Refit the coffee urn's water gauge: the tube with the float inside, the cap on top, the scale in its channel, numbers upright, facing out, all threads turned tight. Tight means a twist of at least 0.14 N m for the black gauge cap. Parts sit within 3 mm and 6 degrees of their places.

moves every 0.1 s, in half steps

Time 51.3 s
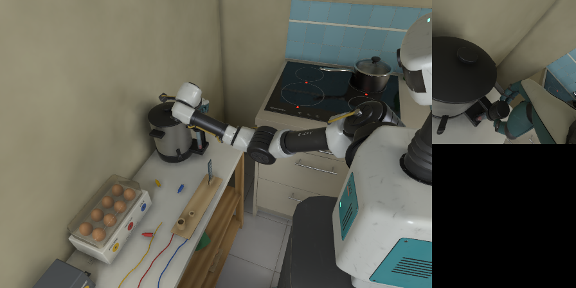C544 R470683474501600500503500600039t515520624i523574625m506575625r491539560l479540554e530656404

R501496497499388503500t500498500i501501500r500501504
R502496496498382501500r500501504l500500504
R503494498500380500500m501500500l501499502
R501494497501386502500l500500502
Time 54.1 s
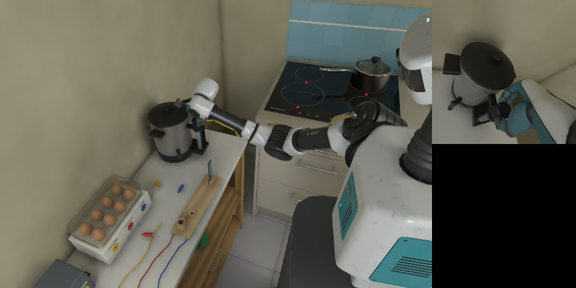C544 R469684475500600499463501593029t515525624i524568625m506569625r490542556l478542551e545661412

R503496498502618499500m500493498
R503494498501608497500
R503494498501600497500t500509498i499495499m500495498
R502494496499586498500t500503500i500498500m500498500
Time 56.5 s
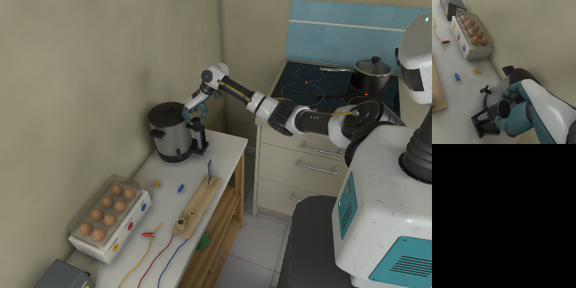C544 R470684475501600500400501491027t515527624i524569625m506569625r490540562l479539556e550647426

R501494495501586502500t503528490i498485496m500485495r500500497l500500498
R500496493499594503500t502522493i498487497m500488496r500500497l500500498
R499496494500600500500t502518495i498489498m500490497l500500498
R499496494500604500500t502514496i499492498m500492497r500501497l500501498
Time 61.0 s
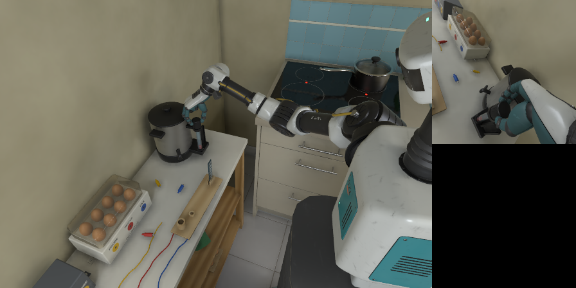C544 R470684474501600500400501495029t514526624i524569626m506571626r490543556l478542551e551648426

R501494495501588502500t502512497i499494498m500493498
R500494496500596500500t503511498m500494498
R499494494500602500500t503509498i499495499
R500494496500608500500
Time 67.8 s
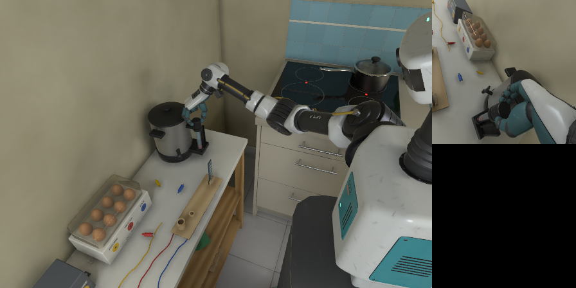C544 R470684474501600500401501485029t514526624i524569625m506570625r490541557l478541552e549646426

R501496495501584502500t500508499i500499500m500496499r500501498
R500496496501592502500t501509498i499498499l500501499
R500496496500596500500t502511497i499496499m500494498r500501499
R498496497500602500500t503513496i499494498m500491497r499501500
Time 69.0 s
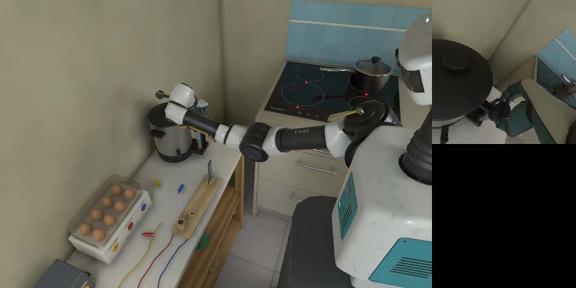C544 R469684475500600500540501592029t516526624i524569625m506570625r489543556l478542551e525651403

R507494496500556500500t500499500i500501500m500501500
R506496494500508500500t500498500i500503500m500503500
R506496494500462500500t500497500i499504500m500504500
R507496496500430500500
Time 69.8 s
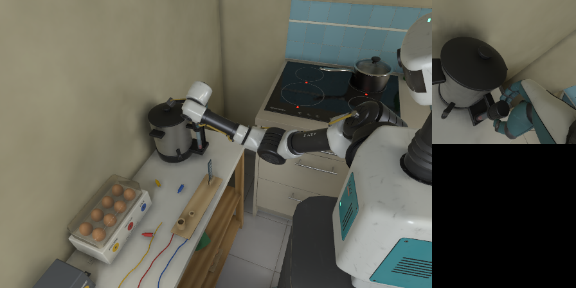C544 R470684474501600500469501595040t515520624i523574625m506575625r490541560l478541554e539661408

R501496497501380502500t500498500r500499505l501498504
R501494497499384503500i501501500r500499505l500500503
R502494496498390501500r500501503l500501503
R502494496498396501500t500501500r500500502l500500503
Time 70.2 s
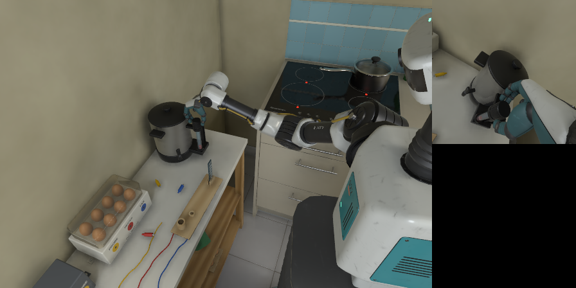C544 R470684474502600500410501544041t515519624i524575625m506575625r490540565l478540558e555658420

R502496499498402501500t500509499i499496500m500496499l501499501
R500494500498408501500t500501500i500499500m500499500r500500501l501499501
R502494499498414501500t500510499i499495500m500494499r500500499l500500499
R502496499499422503500t502522494i499489498m500488497r500500497l500500498
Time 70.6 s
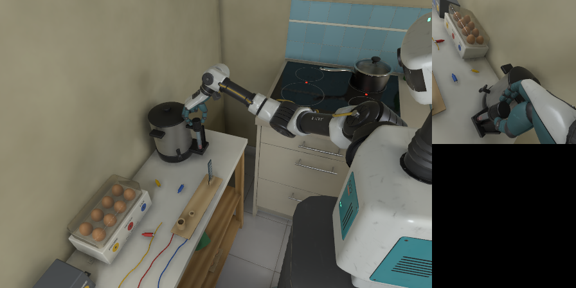C544 R470684475501600500401501484031t516526624i523571625m506571625r490540565l479539559e551649426

R502496496499460503500t504535486i498482495m500482493l501500497
R500496493500514500500t503534486i498483495m500482493r500500497l501501497
R502496492500560500500t502533487r500500497
R502494492500582500500t502530488i499485496m500483494l500500498
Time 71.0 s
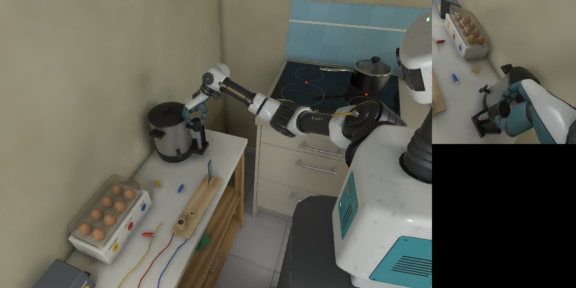C544 R470684474501600500400501497027t515528624i523569625m506570625r490540561l479540556e552648426

R500496493501592502500t502525491i499488497m500486496r500500497l500500498
R499496494501598502500t502521493i499490498m500488496l500500498
R499496494501602502500t502516495i498493498m500490497r500501497l500501498
R498496497500610500500t502513497i498494499m500491498l500501498
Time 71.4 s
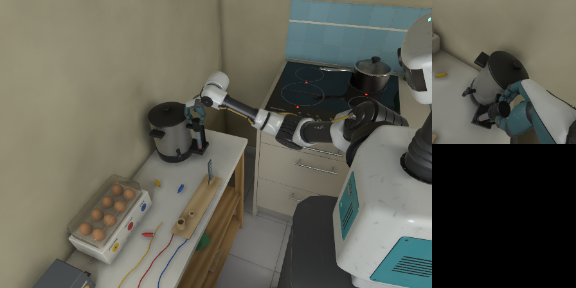C544 R470684474500600499420501560028t515527623i524570625m506571625r490540558l478540553e555658420

R498496497500616500500t502511497i499494499l500501498
R499496498502620499500i499494499r500501499
R499496498502622499500t502513497l500501499
R501496497502618499500t502514497m499491497r500501499
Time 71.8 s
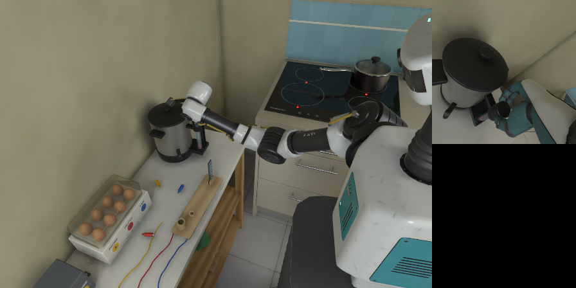C544 R469684474500600498487502599029t515526624i524569625m506570625r490542557l478542551e539660408

R501496497502610499500t502515496r499501499
R501496497503600498500t501509498i499496499m500494498r500501500
R503496498503584498500t500501500i500499500m501499500r500500501
R505496497502562499500t500498500i500501500m501501500
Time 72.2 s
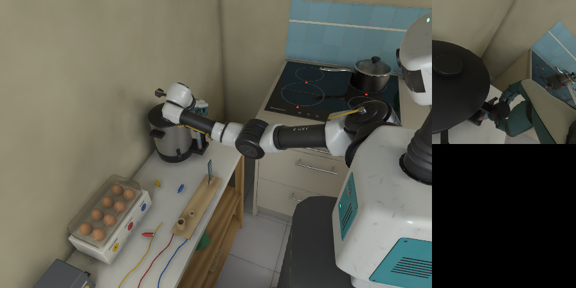C544 R469684475500600499549501587030t515525624i524570625m506571625r490542557l478542551e522647403

R504496495503514501500t500497500i500503500m500503500r500499500
R506496494503468501500t500496500i500505500m500505500
R507496496500432500500
R505494497500414500500t500497500i500502500m500502500r500500501l500499501
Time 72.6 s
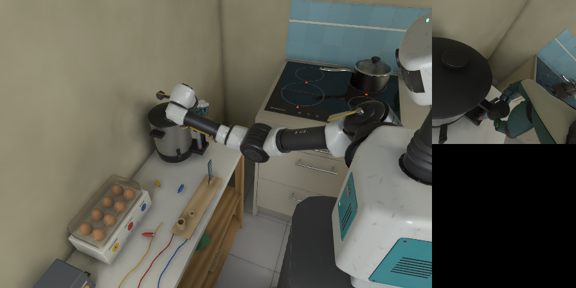C544 R470684474500600499526501597039t515522624i524575625m506576625r490541557l478542551e525652403

R503494498500400500500t500497500r500500503
R502496499501390502500m500499500r500499503l501498505
R502494499501384502500r500499507l501499504
R502496496501380502500
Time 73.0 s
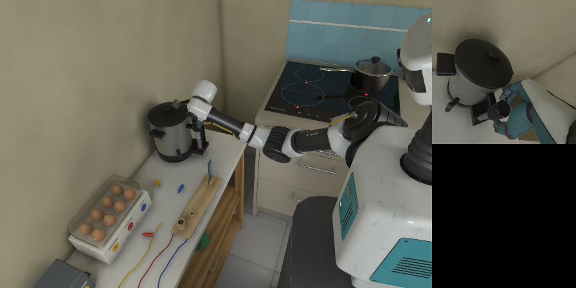C544 R470684474501600500452500588041t515519624i524575625m506575625r490540563l479540556e544662410

R502494496500384500500l500500502
R501494497498388501500r500500502
R502494499498394501500m500499500l500499503
R502496499499402503500t500507499i499497500m500496499
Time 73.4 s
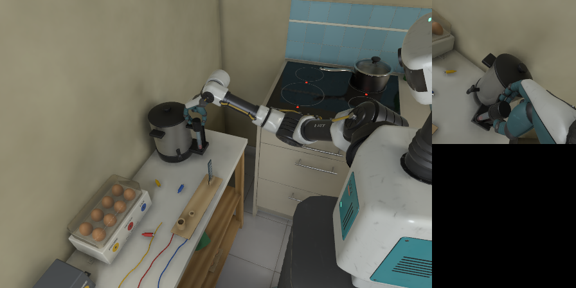C544 R470684474502600500405501530041t515519624i524575625m506575625r490540565l478539558e556656422

R502494499499406503500t500501500i499500500m500499500
R502494499498412501500t500510499i499495500m500495499r500500499
R502494499498420501500t502522495i499489498m500489497r500500497l501501498
R501494497498442501500t503534487i499482495m499483493
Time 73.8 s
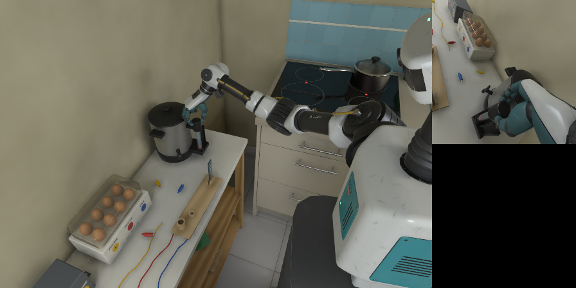C544 R470684475501600500404501473029t516527624i523570625m506571625r490540564l479539558e548646426

R501494495501470502500t503532486i499484495m499483493r500500497l501501497
R501494495t502532487i499483495m499482494r500500497
R501494495500498500500t501530488i498485496m500483495l500500498
R501494495500500500500t501528490i498486497m500484495r500500497l500500498
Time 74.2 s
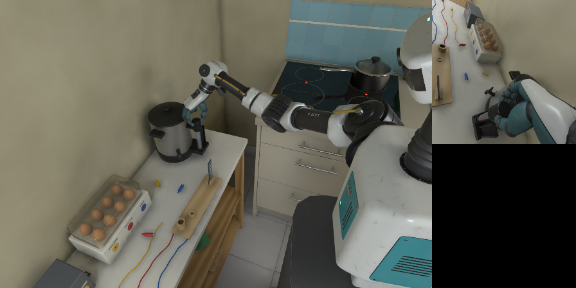C544 R470684475500600500406500465027t516527624i523569625m505570625r491540561l479540555e544643426

R501494495500502500500t500522493i499490498m501488496l500500498
R502494496500514500500t500518495i500492498m500490497r500501497l500501498
R501496495500530500500t499514496i500494498m500492497l500501498
R503496493502544499500t499511497i499496499m500494498l500501498
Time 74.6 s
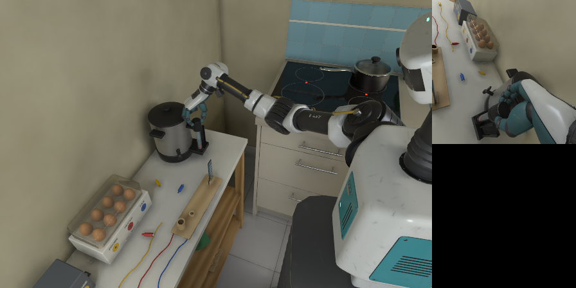C544 R470684474501600500402501478028t514526624i524568625m506570625r491541557l479541552e547645426

R501496495500554500500t500510498i499498500r499501499
R501496495501560502500t502512497i499497499m500493498l500501499
R501496495501562502500t503515496i499495499m500491497r499501499
R501496497500560500500r500501499
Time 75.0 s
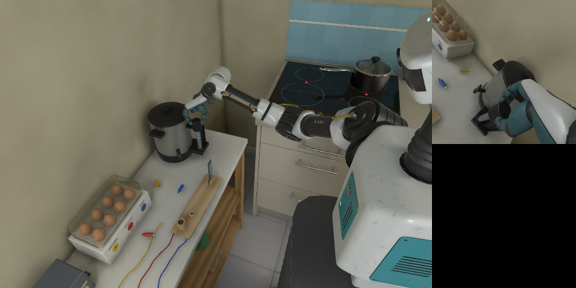C544 R470684474500600500402500518029t513526624i523569625m506571625r490542556l478542551e556653425

R501496497500560500500t504516496i500494499m500490497r500502499
R501496497500560500500t504517495i499493498
R501496497500562500500t505517495
R501496497500560500500i499494499
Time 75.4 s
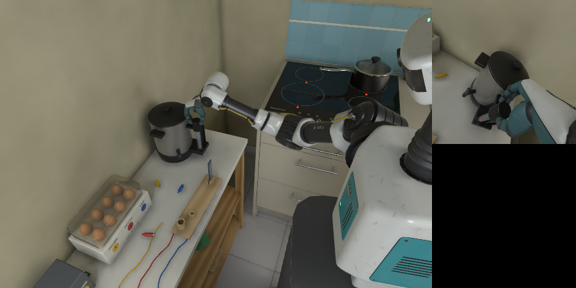C544 R469684474500600499417500556028t511527623i524568625m507571625r490543556l478542551e555658420

R501494497502558499500t507516496i499495499
R503496498500484500500
R503496498t510516496m499489496
hold
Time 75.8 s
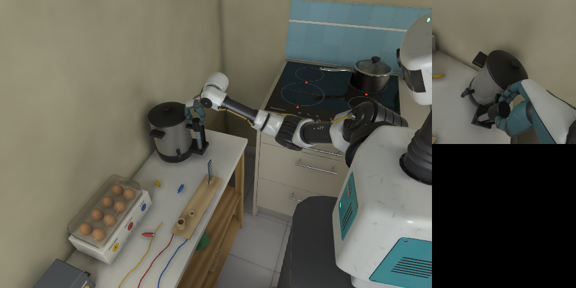C544 R470684474500600500416500555028t515527624i524569625m506571625r490543556l478542551e555658420

hold
hold
R500496496500510500500t504517495i498492498
R499496498502518499500t504519495m500488497
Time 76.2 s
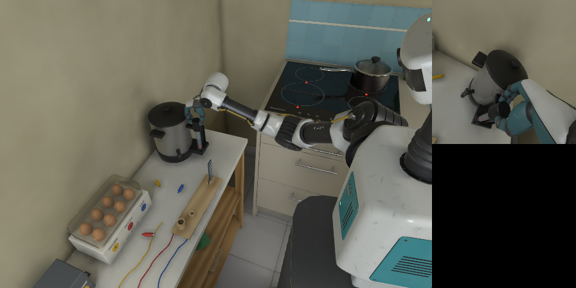C544 R470684474500600499418500558028t515527624i524569625m506571625r490543556l478542551e555659420

R499496498503522501500t505519494m500488496
R501496497501522502500
R502496499500514500500
hold
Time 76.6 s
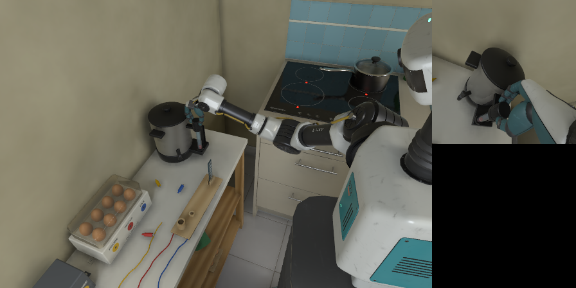C544 R469684474500600500425500566028t513526624i524568625m507571625r490543556l478542551e553660417

Rt509518495m499489496
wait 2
Rt505510498i499497499m500495498
Rt499500500i500499500m501500500
Rt500498500i500502500m500502500
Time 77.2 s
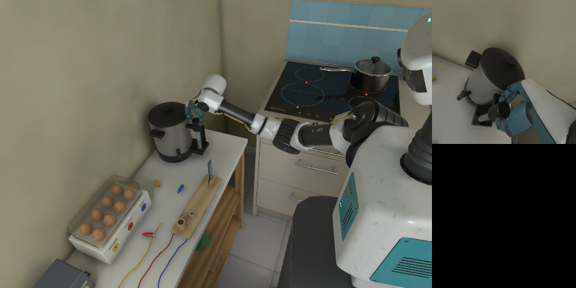C544 R469684474500600500425500566031t512525624i524569625m507572625r490543556l478542551e553660417

Rt500496500i500504500m500504500
Rt501493500i500507500m500506500r500499502l500499501
Rt502493500i500506500m500503500r500498505l501498505
Rt502496500r500499504l500499503
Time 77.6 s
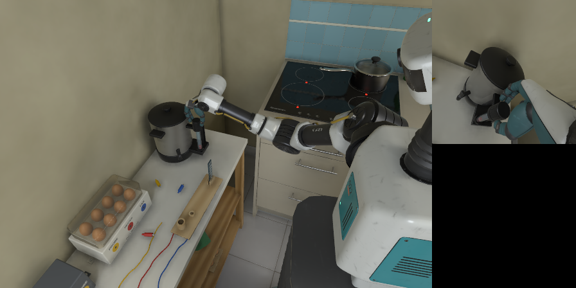C544 R470684474500600500425500567044t514518624i524576625m507577625r490542559l478540554e553660417

Ri500501500r500498506l501498505
Rr500499505l500499504
hold
Rr500500502
Rr500500502l501500501
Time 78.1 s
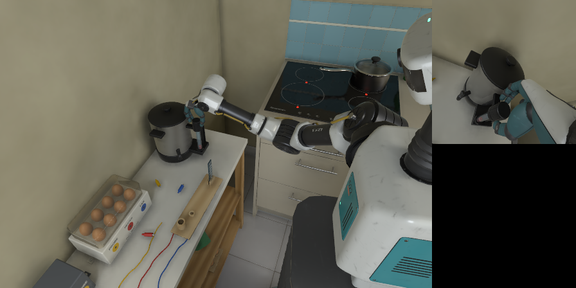C544 R469684474500600500425500567044t515517624i524576625m507576625r490541566l479539559e553660417

hold
hold
hold
R501496497
R501498497
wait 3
R501478497
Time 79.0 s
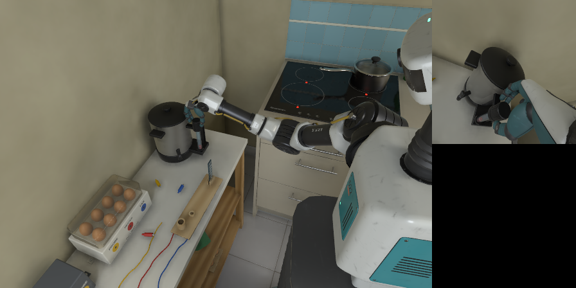C544 R469684474500600500425500567044t515517624i524576625m507576625r490541566l479539559e553660417

R503462493
R510456473501496502500t501505500i500498500m499497500r500500499
R519468447500490500500t500503500i500497500r500499500
R527488424500486500500t501508499i499496500m500496499r500500499
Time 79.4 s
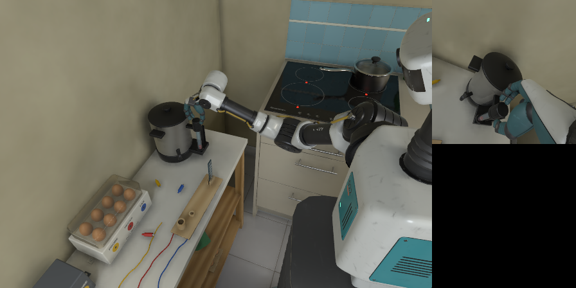C544 R471678470500600500424500564039t515520624i524574625m506574625r490540566l479539559e556660418

R530508410500484500500t500502500i500497500m500497500r500500501
R533528406500482500500t500506499i500497499m500496499r500500499
R532538409498480501500t499501501i500497501m500497501r500500501
R530546410497480499500t500506499i500497500m500497499r500500499
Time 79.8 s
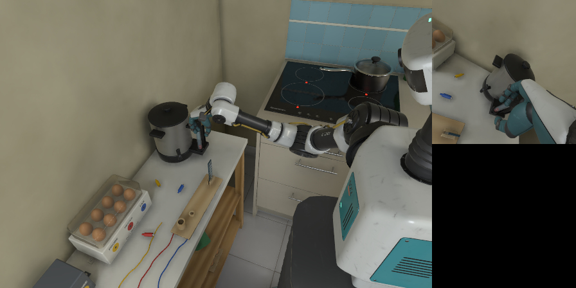C544 R477683452500600501416499555030t515525624i524570625m506570625r490540566l479539559e568666416

R529548415499482498500t500500501m500498501r500500501
R526550422500484500500t500504499i500498499m500497499r500500499
R520548437500486500500t501509498i499495499m500495499r500500497l500500498
R512540458498490501500t500501500i500500501m500499500r500500499l500500501
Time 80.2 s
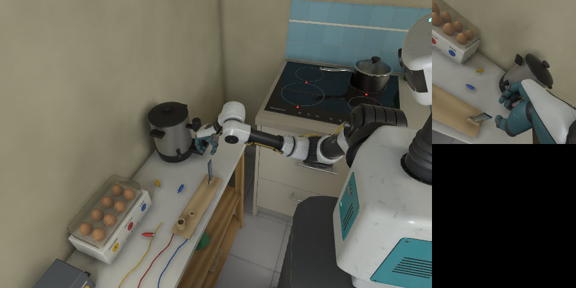C544 R482693437500600501411499545021t515530623i523567624m506566624r490540565l479539559e577673409

R505530481t500505500i500498500m500498500r500500499l500500499
R501516495t499493502i501502501m500503501r500500502l500500501
hold
R499498498
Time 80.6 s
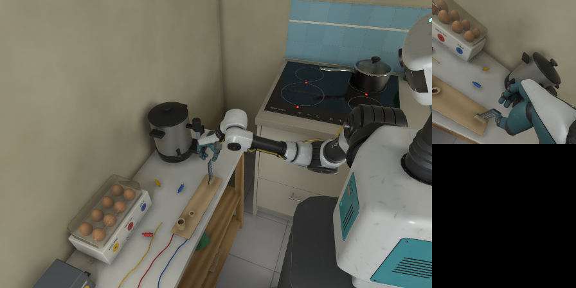C544 R483698434499600500410500543025t515528624i524567625m506567625r490540566l479539559e579675406

Rt500498500
hold
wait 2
R497498499
hold
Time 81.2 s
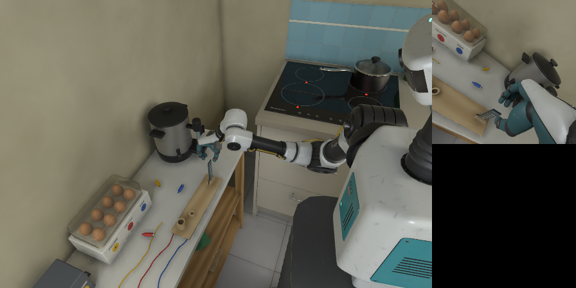C544 R482698435499600500410500543027t515526624i524568626m506568625r490540566l479539559e579675406

hold
hold
R501506497502498499500i500499500
R501516497502496499500t501505499i499497499m500498499r500500499
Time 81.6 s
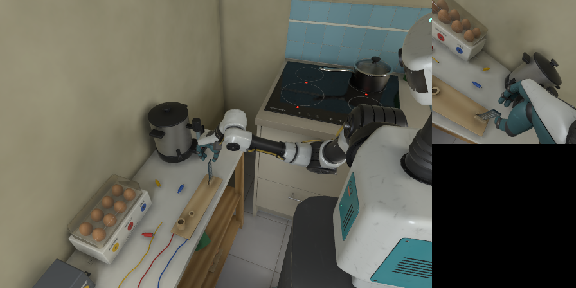C544 R482699435500600500409500542027t515526624i524567626m506568625r490540566l479539559e578675406

R501524497t500504500i500496500m500496500r499500500
R501524497500498500500t500504500i500498500m500499500r499500500
R501524497500498500500t501508498i500496499m500497499r500500498l500500498
R501520497t500501500i500498500m500499500r501500500l501500500
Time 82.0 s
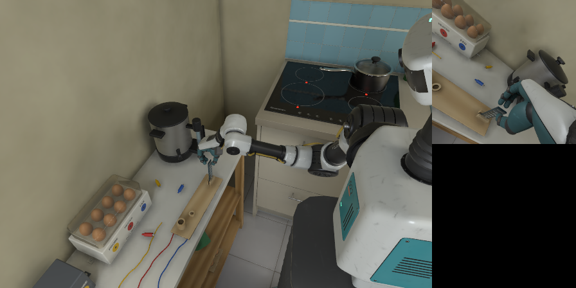C544 R482704434500600500409500541015t516533623i524563625m506564624r490540565l478539558e579676404

R499512498t500504499i500497499m500497499r500500499l501500499
Rt500498501i500501500m500501501r500500501l500500501
Rt500497501m500500501r500500501l500500501
Rt500501501i500498501m500497501
hold
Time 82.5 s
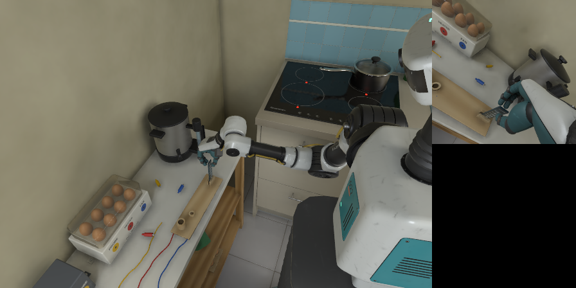C544 R482705435500600500409500541016t515532624i524562625m506563625r490540566l479539559e579677403

Rt500504500i500496500m500495500
Rt500504500i500494500m500495500
Rt499504500m500495500
Rt499504500i500495500m500495500
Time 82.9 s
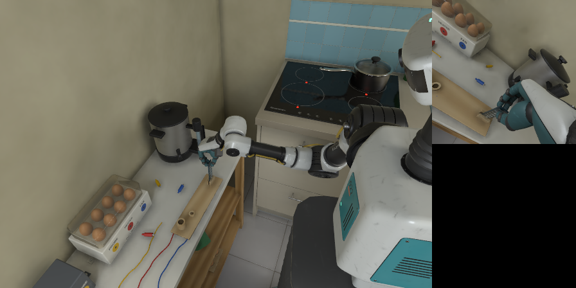C544 R482705435500600500409500541005t515537624i524556626m506557625r490540566l479539559e579677403

Rt500504500i500494500m500495500
Rt500501499i500498499m500499499
R501498497t501506498i499497498m500498498r500500499l500500499
Rt501513495i498495497m500496497r500500497l500500497
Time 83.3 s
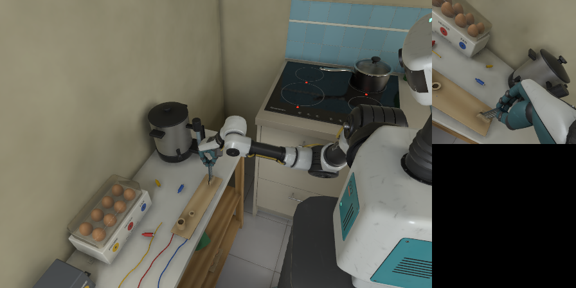C544 R482705435500600500409500541002t515538624i524554626m506554625r490540566l479539559e579677403

Rt502515494i498494497m500495497l501500497
Rt502513495i498493497r500500497
Rm499494498r500500497l501501498
Rl500500498
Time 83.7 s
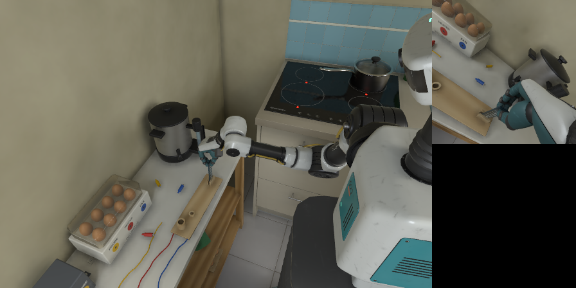C544 R482705435500600500409500541000t515540624i523554625m507554625r490540562l479539556e579677403

Rr500500497l500500498
Rr500500497l500500498
R501486497
R501468497r500501498l500501498
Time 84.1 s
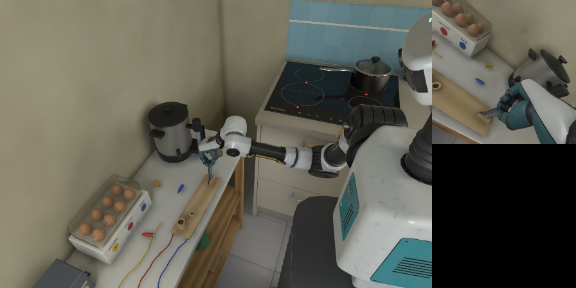C544 R482705434500600500409500541000t515539624i523554625m506554625r490540559l479540553e579677403

R500448500
R498436501
R500432519498500501500t501512496r499501499l500501499
R502432550495500503500
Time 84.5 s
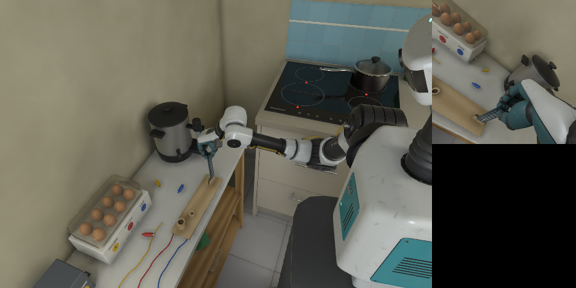C544 R482694436499600500409499541000t515539624i523554625m506554625r490541557l478541552e579672410

R506438580493498504500
R506442596491498505500r500501499
R506446601491500508500
R504446600489500509500
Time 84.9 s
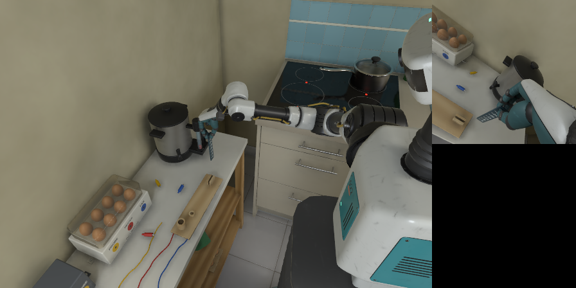C544 R483683454496600494408499540000t515539624i523554625m506554625r490542556l478541551e585651430

R503446598491500508500
R504444600491498508500
R502446601491498508500
R499450596492500507500
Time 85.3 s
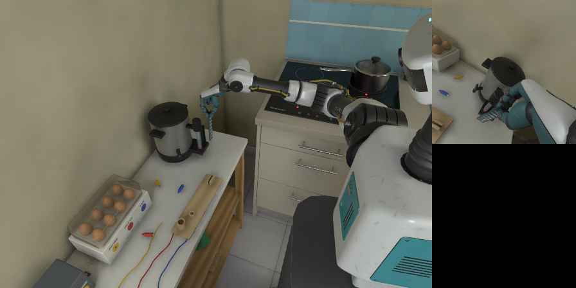C544 R484672474491599487408497539000t515539624i523554625m506554625r490542556l478541551e583638437

R485462581494500506500
R468478556496500505500
R459492529
R459500510
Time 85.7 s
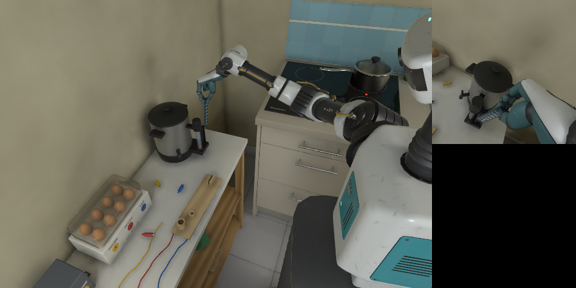C544 R479667488487598483408495540000t515539624i523554625m506554625r490542556l478541551e566641435

R472500500
hold
hold
hold
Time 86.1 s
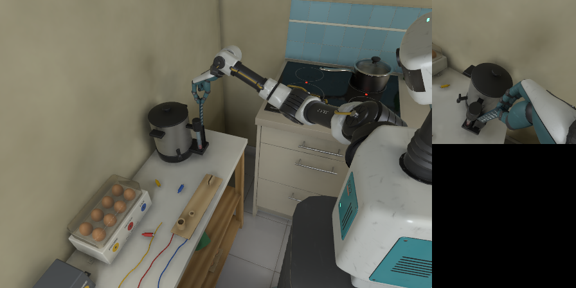C544 R475668488488598484408495540000t515539624i523554625m506554625r490542556l478541551e560641433

hold
hold
hold
R501496495
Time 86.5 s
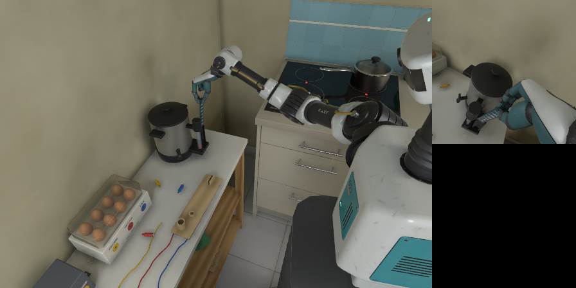C544 R476668488488598484408495540000t515539624i523554625m506554625r490542556l478541551e560642433

R503496493
hold
hold
hold
hold
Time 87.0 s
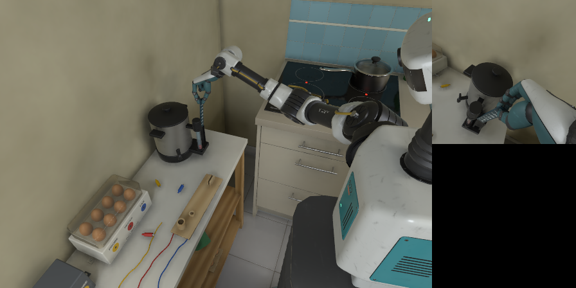C544 R476668488488598484408495540000t515539624i523554625m506554625r490542556l478541551e561642433

R500498496505502501500
R500502493508502502500
R500502493507502500500
R501502495
